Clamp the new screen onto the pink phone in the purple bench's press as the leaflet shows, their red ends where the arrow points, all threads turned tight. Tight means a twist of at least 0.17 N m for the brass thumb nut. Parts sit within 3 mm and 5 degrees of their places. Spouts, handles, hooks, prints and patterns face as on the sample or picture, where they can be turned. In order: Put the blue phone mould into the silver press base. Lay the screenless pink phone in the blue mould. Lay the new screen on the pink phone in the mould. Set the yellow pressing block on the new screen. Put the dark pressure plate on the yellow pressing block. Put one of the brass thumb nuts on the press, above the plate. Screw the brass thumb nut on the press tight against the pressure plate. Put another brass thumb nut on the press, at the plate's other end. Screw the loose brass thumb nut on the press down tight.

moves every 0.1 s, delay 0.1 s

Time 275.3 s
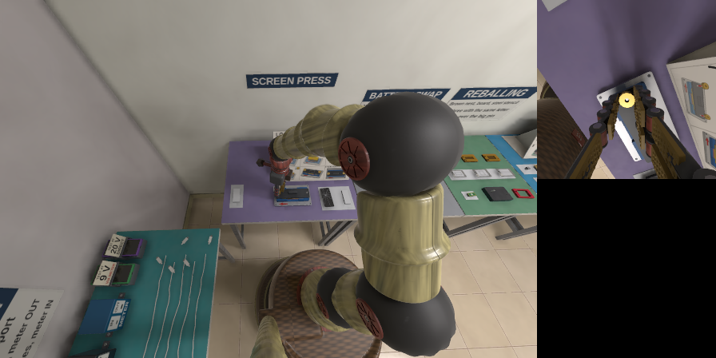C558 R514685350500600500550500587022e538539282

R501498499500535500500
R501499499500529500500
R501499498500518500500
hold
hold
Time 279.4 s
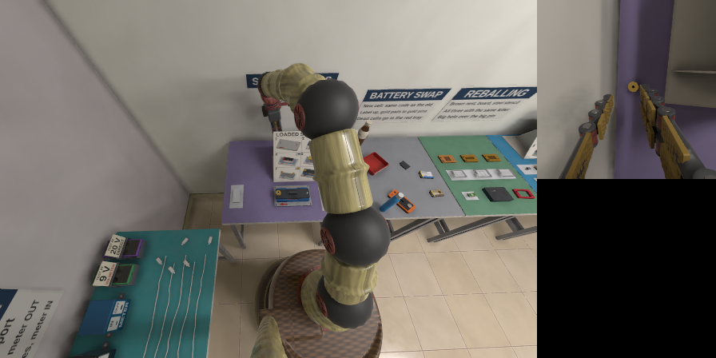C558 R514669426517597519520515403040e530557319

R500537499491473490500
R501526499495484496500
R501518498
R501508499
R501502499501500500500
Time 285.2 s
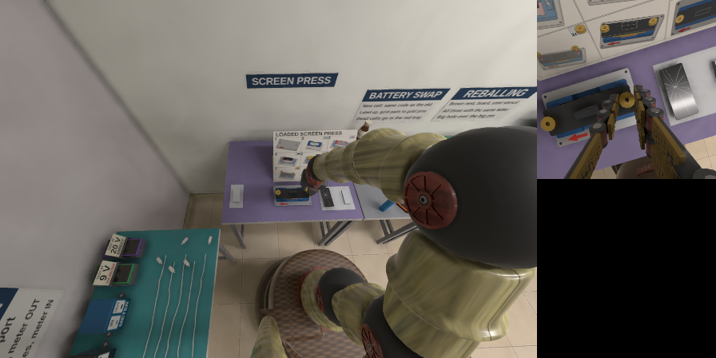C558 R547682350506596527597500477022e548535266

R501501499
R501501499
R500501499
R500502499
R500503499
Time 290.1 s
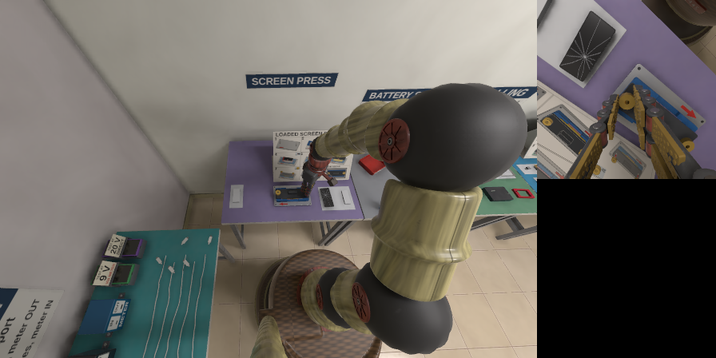C558 R547685351500600500415500448022e549537283

R499497500500559500500
R499497500501559500500
R499497500501558500500
R499497500501558500500
R499497501500558500500
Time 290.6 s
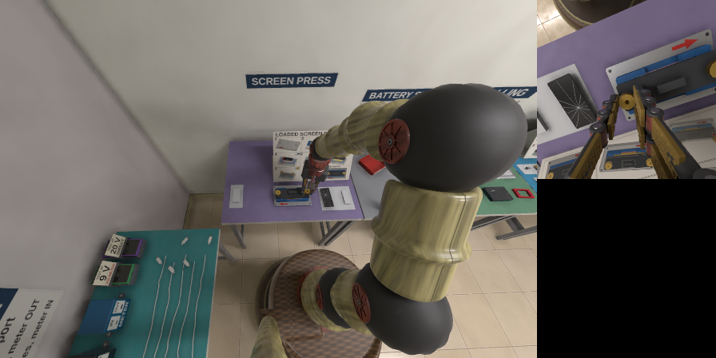C558 R547685351500600500412500547022e549537283

R499497501500558500500
R499497501500558500500
R499497501501558499500
R499497501501558499500
R500497501501558500500
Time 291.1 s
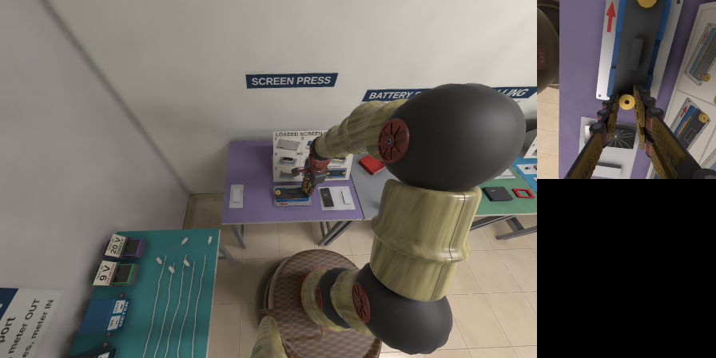C558 R547685351500600500486500599022e549537283

R500497501501558500500
R500497501501558500500
R500497501501558500511
R500497501501558500500
R500497501501546500500
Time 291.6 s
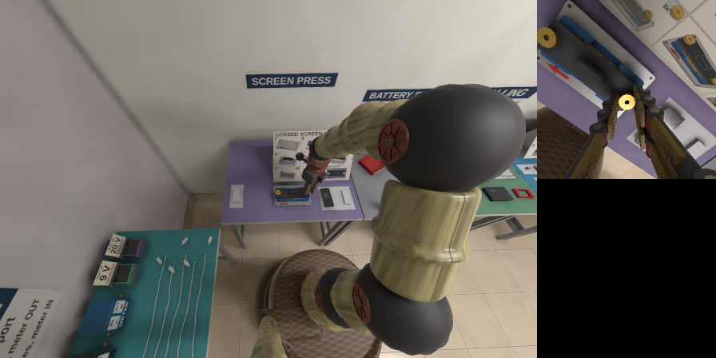C558 R547685351500600500578500563022e549537283

R500497501501524500500
hold
hold
hold
hold
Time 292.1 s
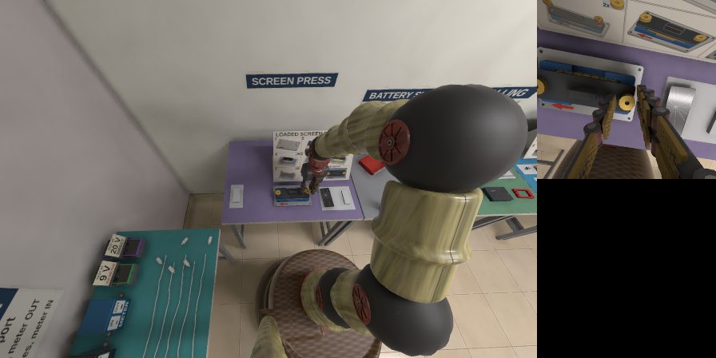C558 R547685351500600500597500525033e549537282

hold
hold
R501498499500477500500
R501498499500454500500
R501498499500442500500
R501499499500442500500
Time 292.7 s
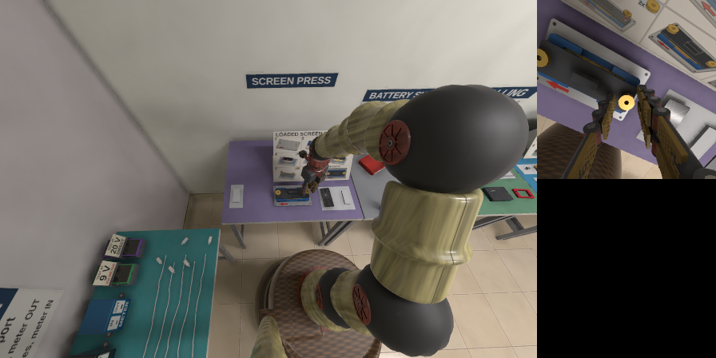C558 R547685351500600500571500570033e549537282

R501499499500442500500
R500499499500442500500
R500498499500441501500
R501498499500441501500
R501498500500442500500
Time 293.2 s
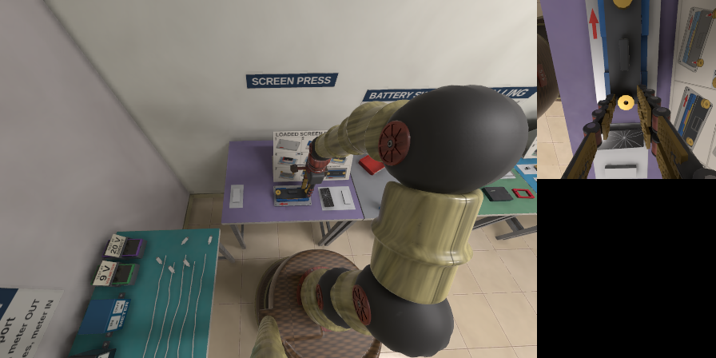C558 R547685351500600500485500599033e549537282

R501499500500442500500
R501499499500442500500
R501499499500442500500
R501498499500441500500
R500498499500441500500
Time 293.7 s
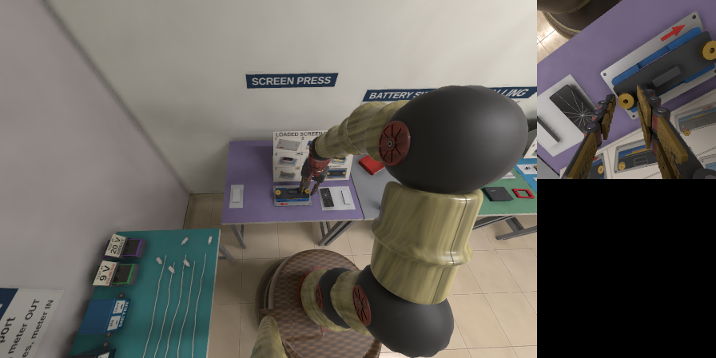C558 R547685351500600500404500527033e549537282

R500499499500442500500
R501499499500442501500
R501499500500442501500
R501498500500441500500
R500499499500441500500
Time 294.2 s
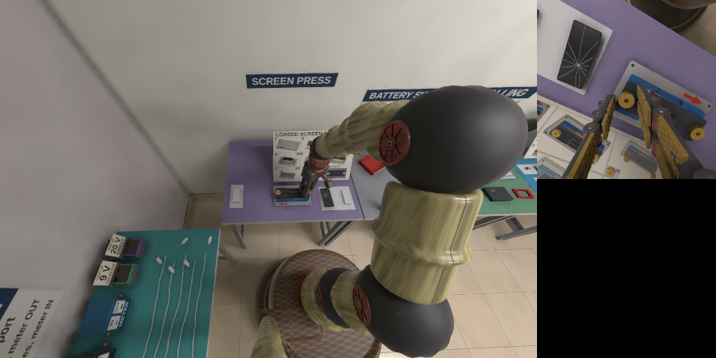C558 R547685351500600500428500430033e549537282

R500499499500442500500
R501499499500442500500
R501498499500442500485
R501498499500442501500
R501498499500449501500
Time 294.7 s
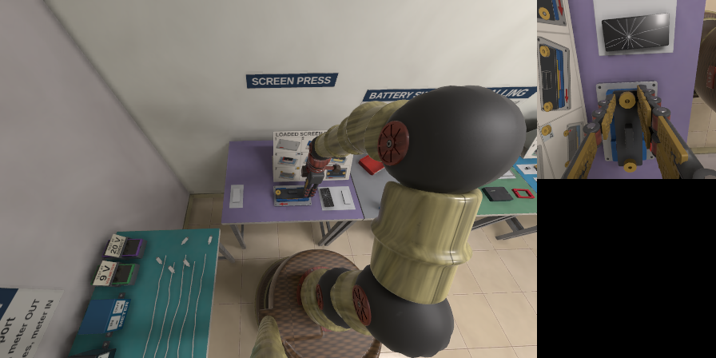C558 R547685351500600500513500401033e549537282

R501499499500488500500
R500499499500530500500
R500499500501553500500
R500499500501559500500
R500499500500560500500
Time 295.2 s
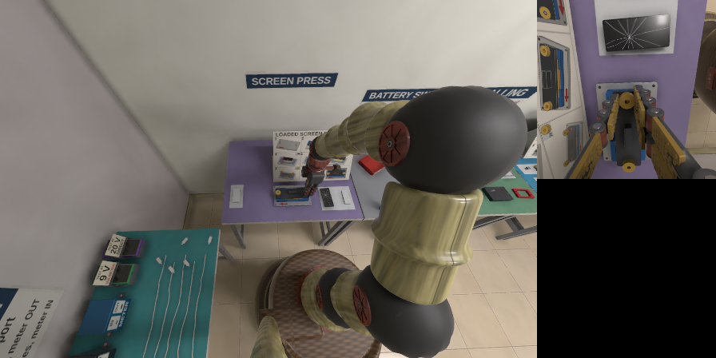C558 R547685351500600500483500401022e549537282

R500499500500559500500
R500499500500559500500
R499499500500559500500
R499498500500559500500
R499498500501559500500
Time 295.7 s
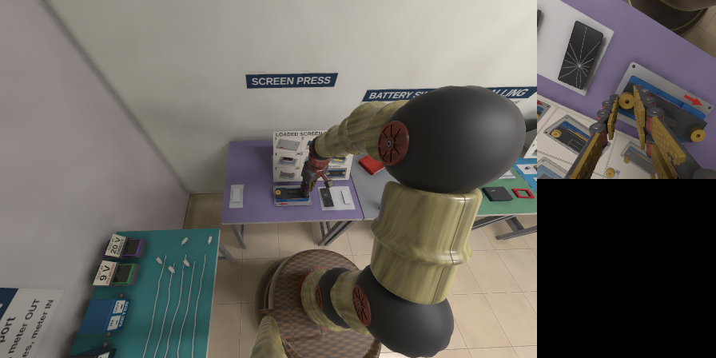C558 R547685351500600499406500465022e549537283

R499498500501559500500
R499498500501559500500
R499498500500559500500
R499498500501559500500
R499498500501559500500
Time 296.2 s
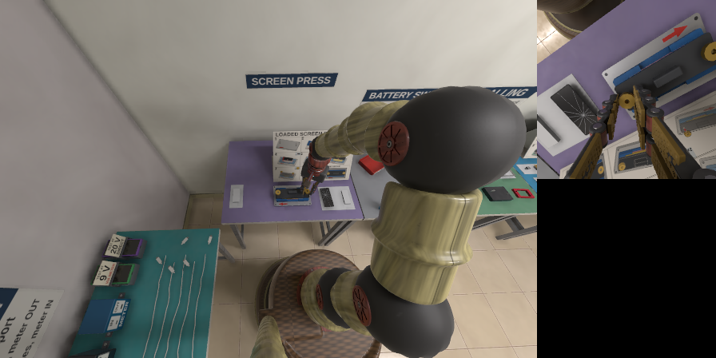C558 R547685351500600500423500563022e549537282

R499498501501559500500
R499498501500559500500e500499505
R499498501501559500500
R499498501501559500500
R500498501501559500500
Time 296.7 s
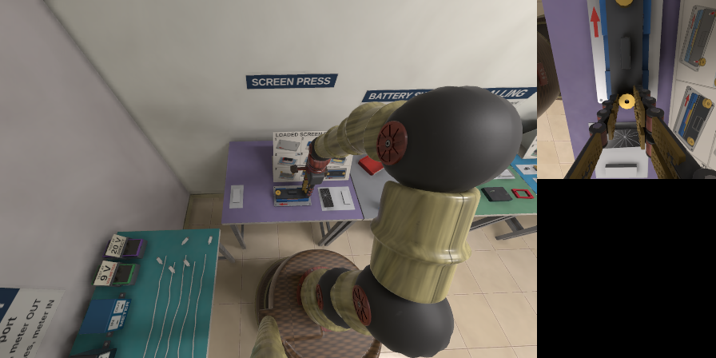C558 R547686351500600500516500599022e549538283

R500498501501559500500
R500498501501559500511
R500498501501559500500
R500498501501555500500
R500498501501536500500
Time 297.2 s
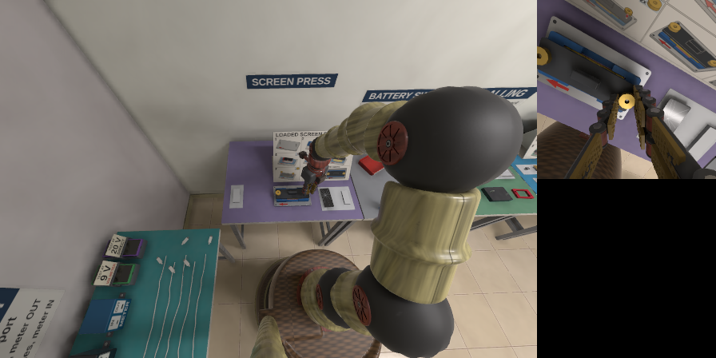C558 R547686351500600500593500538022e549538283

hold
hold
R501499499500500500500
hold
hold
R501498499500477500500
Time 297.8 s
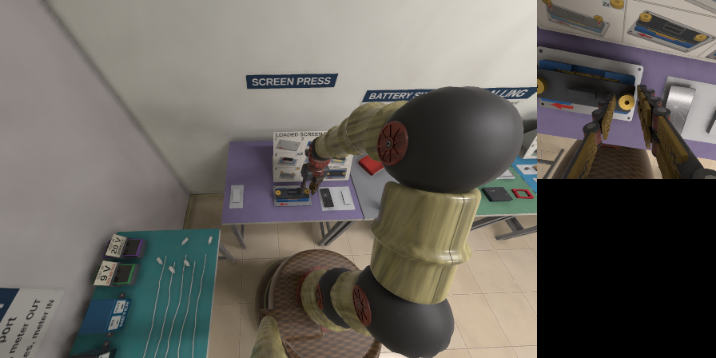C558 R547686351500600500597500525033e549537283

R501498499500453500500
R500498499500442500500
R500499499500442500500
R500499499500442501500
R501499499500442501500
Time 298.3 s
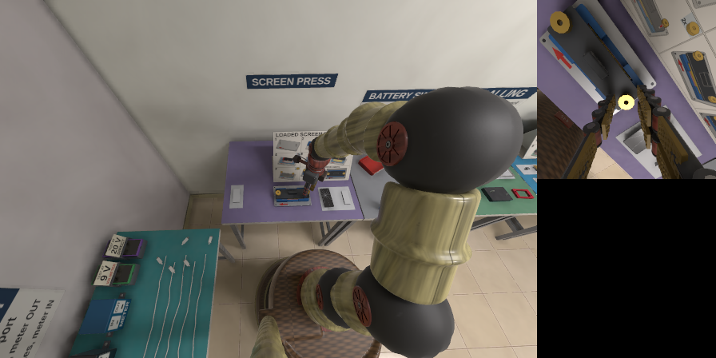C558 R547686351500600500537500593033e549538283

R501498499500442501500
R501498499500441500500
R501498499500441500500
R501499500500442500500
R501499500500442501500
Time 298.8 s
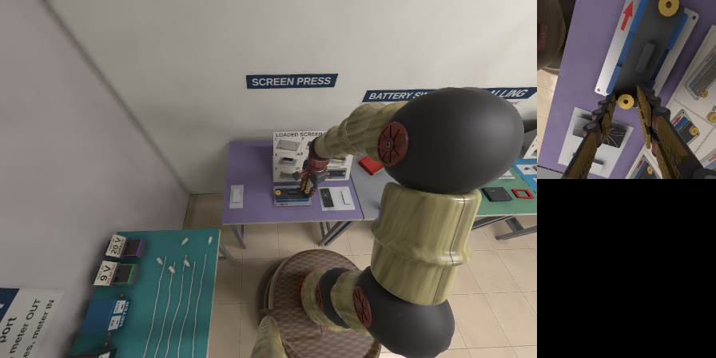C558 R547685351500600500438500578033e549538282

R501499499500442501500
R501498499500442500500
R500498499500441500500
R500499499500441501500
R501499499500442501500
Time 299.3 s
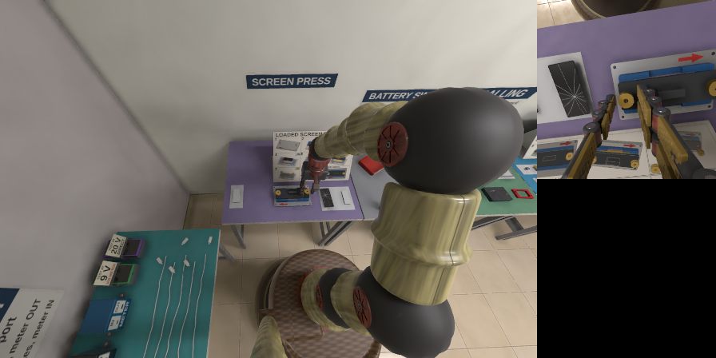C558 R547685351500600500400500496033e549538282

R501499500500442500500
R501498500501442500500
R500499499500441500500
R501498499500441501500
R500498499500442501500
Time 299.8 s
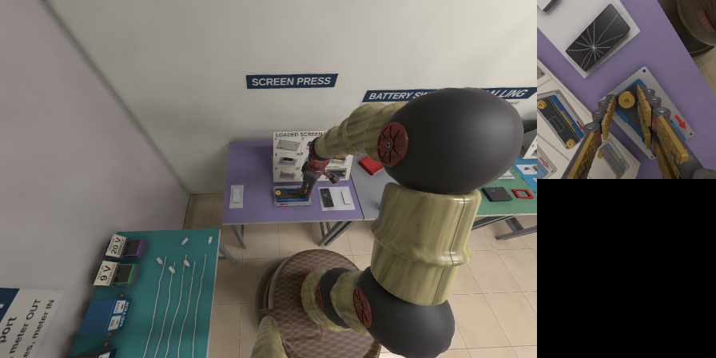C558 R547686351500600500463500407033e549538283

R501498500500442500485
R501499499501442500500
R500499499500449500500
R500499499500488500500
R501498500500530500500
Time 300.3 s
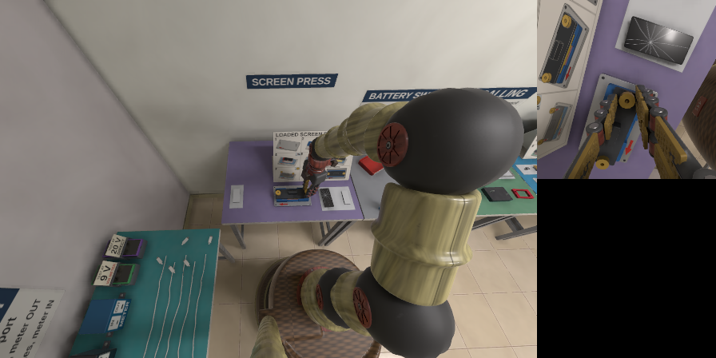C558 R547686351500600500540500408022e549538282

R501498500501554500500
R501498500500559500500
R501498500500559500500
R500498500500558500500
R500498499500558500500
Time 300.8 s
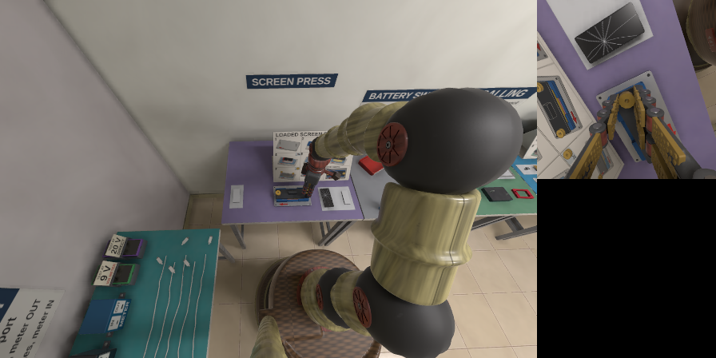C558 R547686351500600500445500417022e549538282

R500498499500559500500
R500498499500559500500
R500498499500558500500
R500498499500558500500
R499498499500559500500
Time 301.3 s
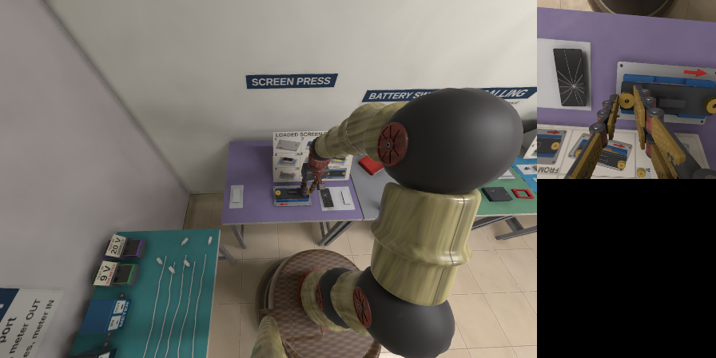C558 R547686351500600500400500506022e549538282

R499498499500559500500
R499498500500558500500
R499498500500558500500
R499498500501559500500
R499498500501559500500
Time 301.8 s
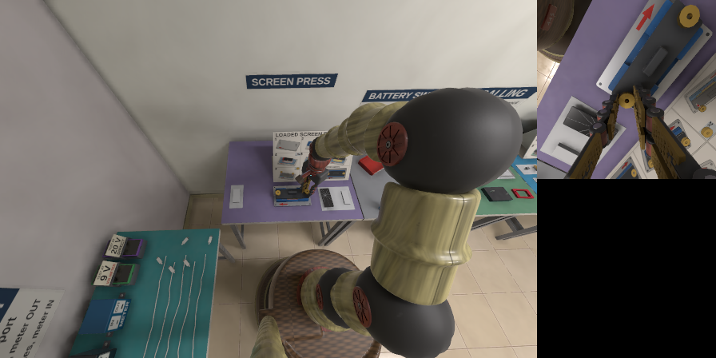C558 R547686351500600500446500584022e549538283

R499498500500558500500
R499498501500558500500
R499498501500559500500
R499498501501559500500
R499498501501558500511
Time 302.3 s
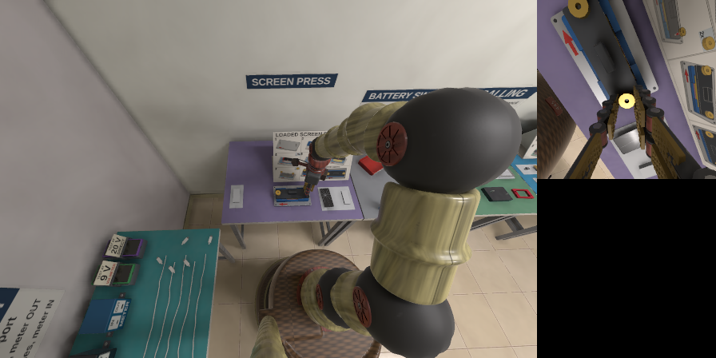C558 R547686351500600499546501589022e549538283

R499498501501558500500
R500498501501555500500
R500498501501536500500
R500498499500514500500
hold
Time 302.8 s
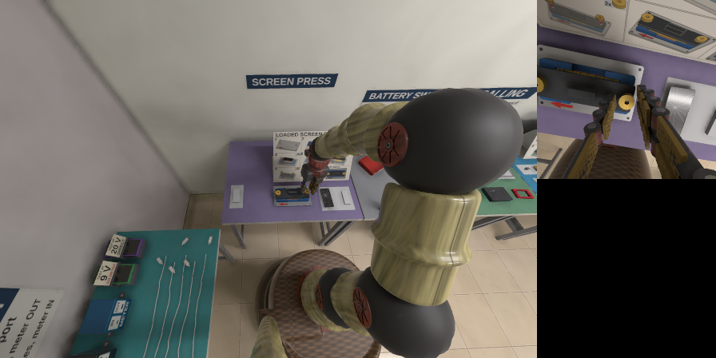C558 R547686351500600500597500526033e549538282

hold
hold
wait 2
R501499500500477500500
R501499500500454500500
R501499499500442500500
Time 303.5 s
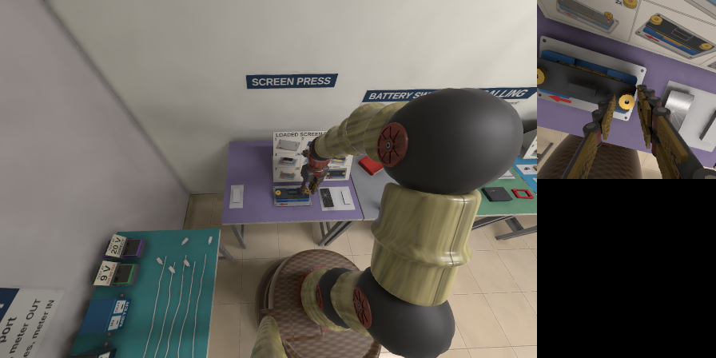C558 R547686351500600500589500545033e549538282

R501498499500442501500
R501498499500442501500
R501498499500442501500
R500499499500441500500
R500499499500441500500
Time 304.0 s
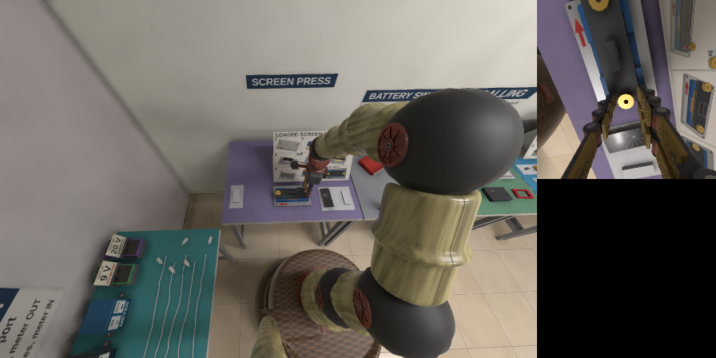C558 R547685351500600500506500600033e549538282

R500499500500442500500
R501498499500442501500
R501498499500442501500
R501498499500441501500
R501499500500441500500
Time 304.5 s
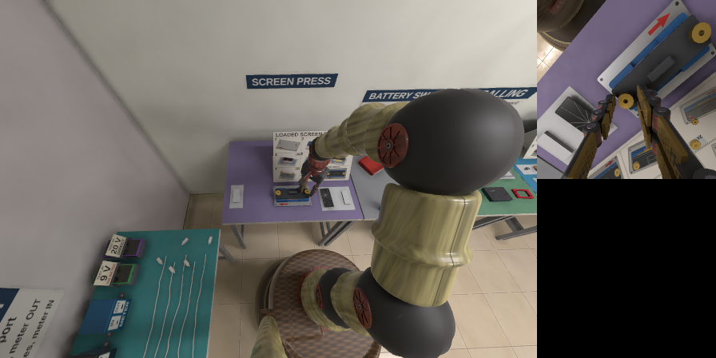C558 R547685351500600500411500547033e549538282

R501499500500442500500
R501499499500442500500
R501498499500442501500
R500498499500441501500
R500499500500441500500
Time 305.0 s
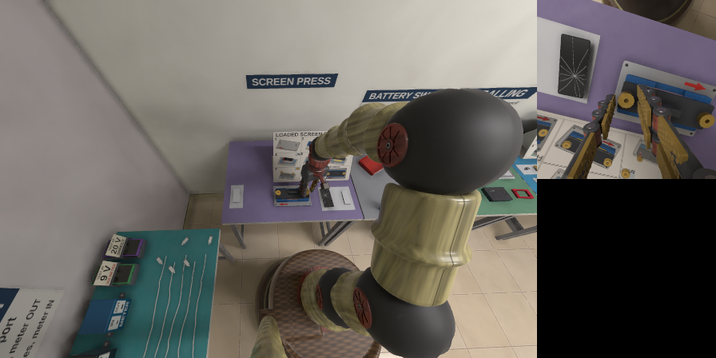C558 R547685351500600500415500447033e549538282

R501499499501442500500
R501499499500442501500
R501498499500442501500
R500499500500442500485
R500499499501442500500
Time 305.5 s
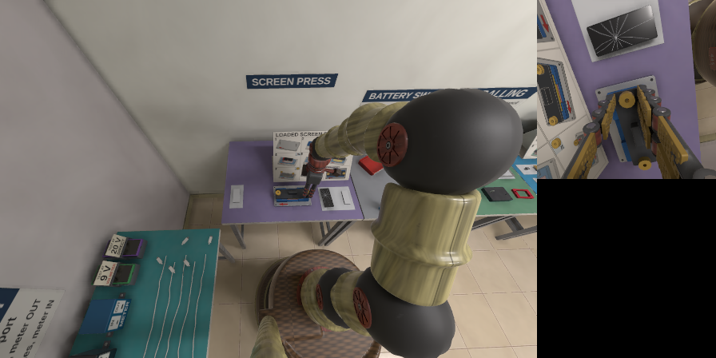C558 R547686351500600500493500400033e549538282

R501499499500449500500
R501498499500488500500
R501498500500530500500
R500498499500553500500
R500498500501558500500
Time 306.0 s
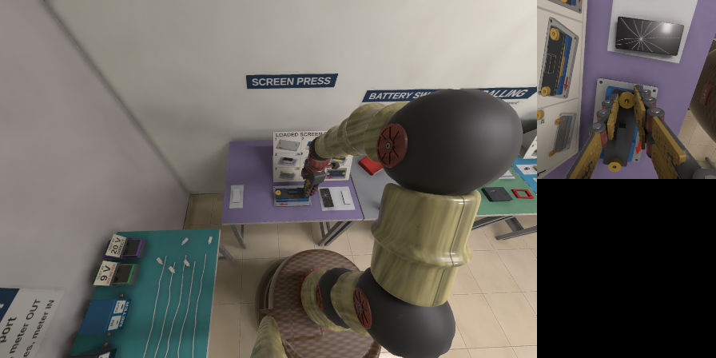C558 R547686351500600500514500401022e549538282

R500498499500559500500
R500498499500559500500
R500498499500559500500
R500498499500559500500
R500498499500559500500
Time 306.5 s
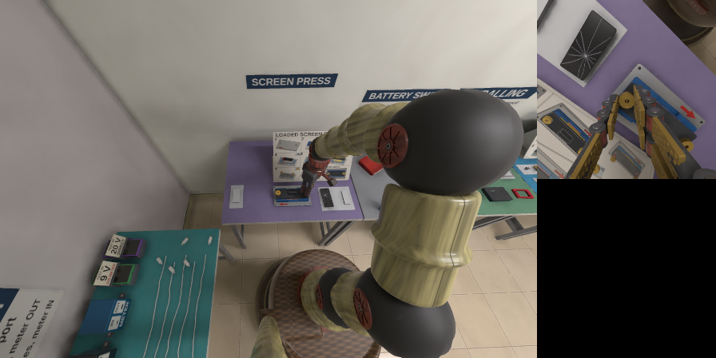C558 R547686351500600500422500438022e549538282

R499498500500558500500
R499498500500558500500
R499498500501559500500
R499498500501559500500
R499498500500559500500
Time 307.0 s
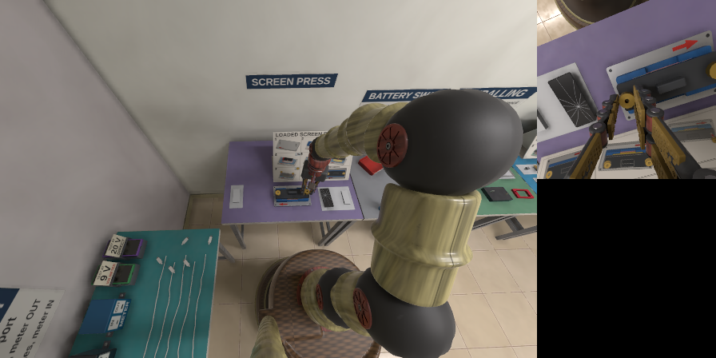C558 R547686351500600500411500546022e549538282

R499498500500559500500
R499498500501559500500
R499498501501558500500
R499498501501558500500
R499498501500559500500
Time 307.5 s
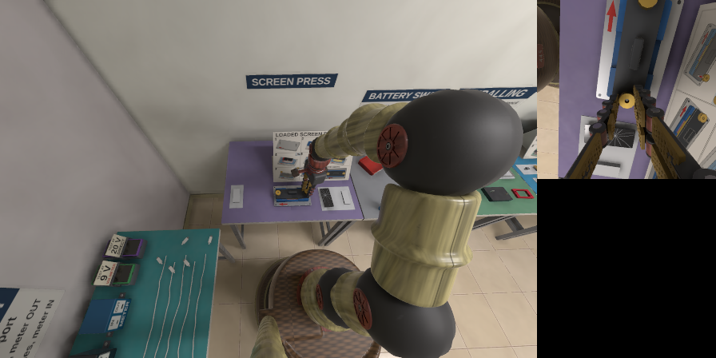C558 R547686351500600500485500599022e549538282

R499498501501559500500
R500498501501559500500
R500498501501558500511
R500498501501558500500
R500498501501555500500
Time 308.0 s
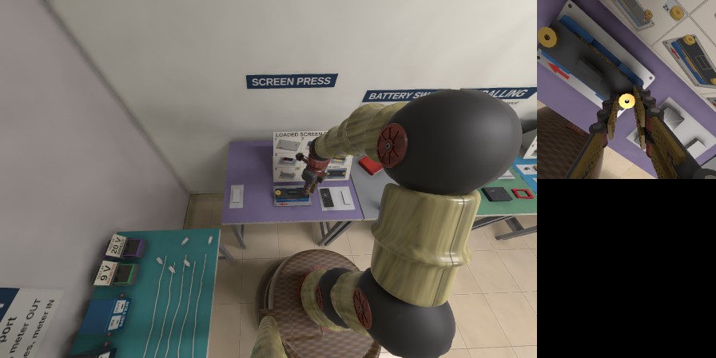C558 R547686351500600500578500563022e549538282

R500498500501536500500
R501499499500514500500
hold
hold
hold
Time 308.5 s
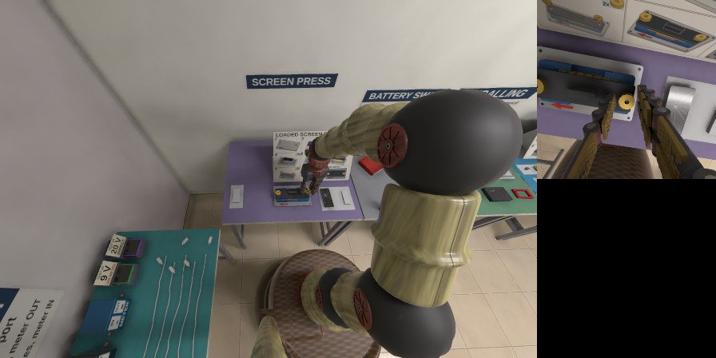C558 R547686351500600500597500526033e549538282

hold
hold
hold
R500498498
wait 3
R501499500500477500500
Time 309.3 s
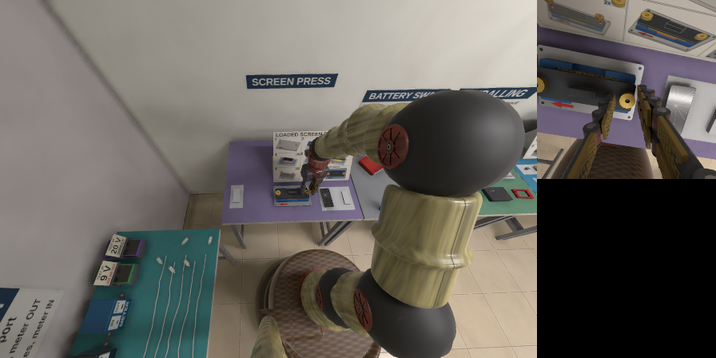C558 R547685351500600500597500526033e549538282

R501499500500454500500
R501499499500443500500
R500498499500442501500
R500498499500441501500
R501498499500441500500
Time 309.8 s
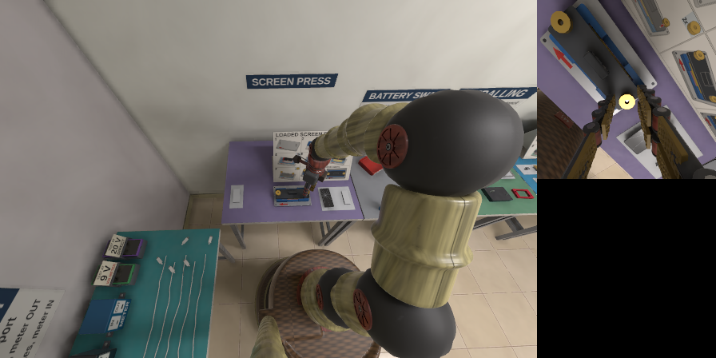C558 R547685351500600500536500593033e549538282

R501499499500442500500
R501499499500442501500
R501499500500442501500
R501499499500442500500
R501498499500441500500
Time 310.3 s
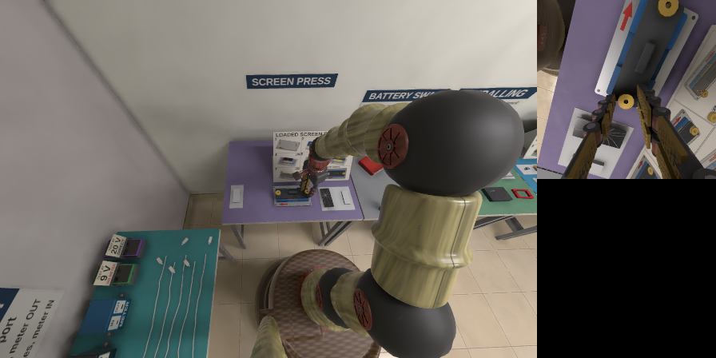C558 R547686351500600500438500579033e549538282

R500498499500441500500
R501498500500442501500
R501499499500442501500
R501499499500442500500
R500499499500442500500
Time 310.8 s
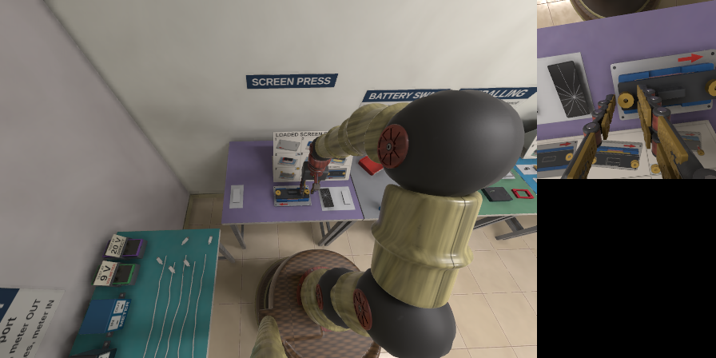C558 R547686351500600500400500496033e549538282

R500499499500441500500
R501499500500441501500
R501498499500442501500
R501498499500442500500
R500499499501442500500
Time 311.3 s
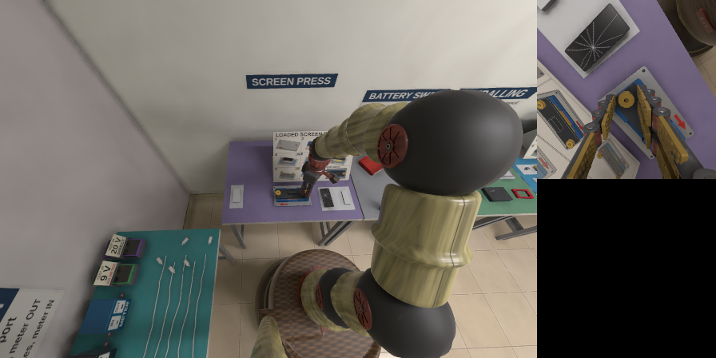C558 R547686351500600500453499412033e549538282

R500499499501442500485
R501499499500442501500
R501498500500449500500
R501498500500488500500
R500498499500530500500
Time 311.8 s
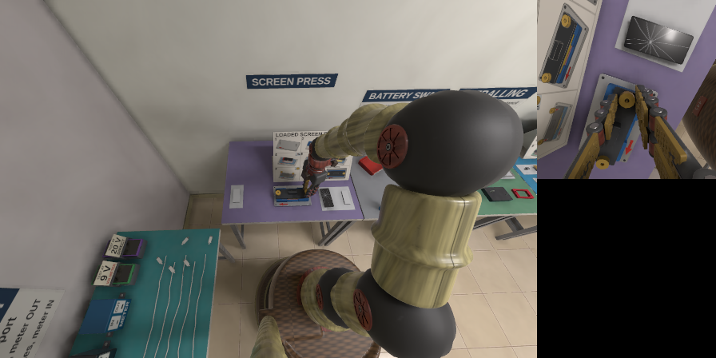C558 R547686351500600500540500408023e549538282

R500498499500554500500
R500498499500559500500
R500498499500559500500
R500498499500559500500
R500498499500559500500
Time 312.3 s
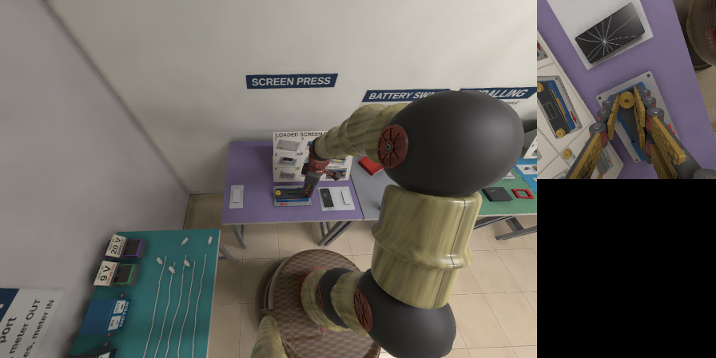C558 R547686351500600500454500411022e549538282

R500498499500559500500
R499498499500559500500
R499498499500559500500
R499498499500559500500
R499498499500559500500
